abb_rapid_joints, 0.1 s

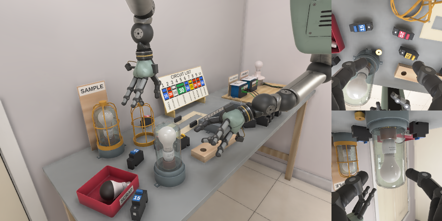R joints 0 29 -74 113 23 -18 -81, 346 116 149, 61 71 -34, -76 65 -1, 57, tips 0 -38 145, 23 100 131, 0 36 146, -23 99 132. L joints 100 24 -115 90 -70 9 -113, 565 140 249, 0 0 -100, 4 -100 0, 69, tips 0 49 145, 23 -103 129, 0 -37 147, -23 -102 129. Torso joints 911. Base. Camera 34 656 494, 61 -70 -38, -77 -63 -6
T_ROB_R: MoveAbsJ [-0.1,29.3,-74.1,113.0,23.1,-18.1,-81.3], vmax, fine, tool0;
T_ROB_R: g_MoveTo 56.6;
T_ROB_R: Set_thumb [0.0,-37.9,145.0];
T_ROB_R: Set_index [23.0,100.1,131.4];
T_ROB_R: Set_middle [0.0,36.4,146.4];
T_ROB_R: Set_ring [-23.0,99.4,132.1];
T_ROB_L: MoveAbsJ [100.5,24.3,-114.9,89.7,-69.5,9.3,-112.6], vmax, fine, tool0;
T_ROB_L: g_MoveTo 68.8;
T_ROB_L: Set_thumb [0.0,49.3,145.2];
T_ROB_L: Set_index [23.0,-102.8,129.1];
T_ROB_L: Set_middle [0.0,-37.2,146.8];
T_ROB_L: Set_ring [-23.0,-102.3,129.5];
Set_torso [910.7];
Set_base [0.0,0.0,0.0];

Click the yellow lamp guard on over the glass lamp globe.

T_ROB_R: MoveAbsJ [-0.1,29.4,-74.1,113.0,23.1,-18.1,-81.2], vmax, fine, tool0;
T_ROB_R: g_MoveTo 57.0;
T_ROB_R: Set_thumb [0.0,-38.8,145.2];
T_ROB_R: Set_index [23.0,103.4,128.2];
T_ROB_R: Set_middle [0.0,37.1,146.1];
T_ROB_R: Set_ring [-23.0,103.1,128.3];
T_ROB_L: MoveAbsJ [98.4,16.3,-114.9,74.8,-70.2,12.8,-112.1], vmax, fine, tool0;
T_ROB_L: g_MoveTo 56.3;
T_ROB_L: Set_thumb [0.0,40.3,145.2];
T_ROB_L: Set_index [23.0,-102.6,128.6];
T_ROB_L: Set_middle [0.0,-32.2,146.8];
T_ROB_L: Set_ring [-23.0,-102.9,129.0];
